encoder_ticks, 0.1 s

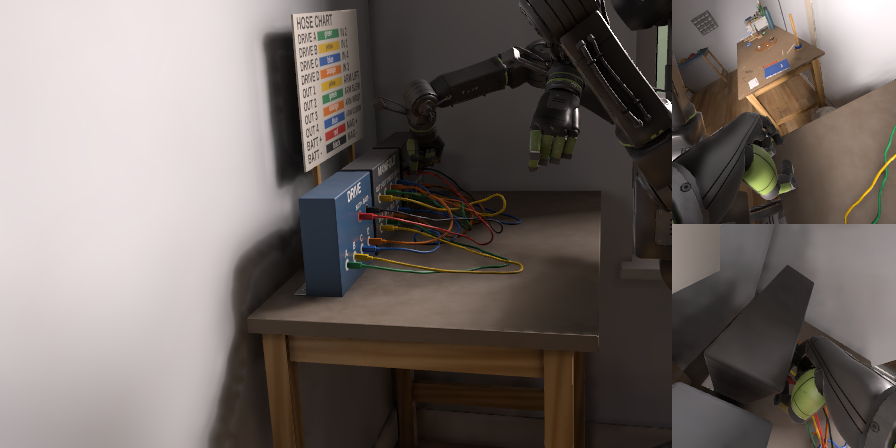R joints 119 36 -127 78 -95 92 -52, 576 -356 106, 15 4 -99, -2 -100 -5, 1, tips 17 35 106, 19 56 108, 7 45 63, -10 42 56, -22 42 51. L joints 148 18 -100 127 -46 107 10, 260 122 217, 24 0 -97, 1 -100 0, 13, tips 18 -27 107, 17 -67 107, 6 -43 74, -10 -40 66, -21 -39 60. Torso joints 255. Base. Camera 137 1486 504, 32 -91 -26, -95 -31 -7
3407,2459,602,2935,963,3091,1461,1,17,35,106,19,56,108,7,45,63,-10,42,56,-22,42,51,3727,2251,915,3494,1523,3271,2156,13,18,-27,107,17,-67,107,6,-43,74,-10,-40,66,-21,-39,60,255,0,0,2048

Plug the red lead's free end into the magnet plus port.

3399,2449,604,2912,963,3086,1451,0,19,49,97,22,41,99,7,45,63,-11,43,56,-21,42,51,3727,2251,914,3493,1522,3271,2155,13,17,-27,106,17,-68,107,6,-44,74,-10,-40,65,-21,-39,60,255,0,0,2048
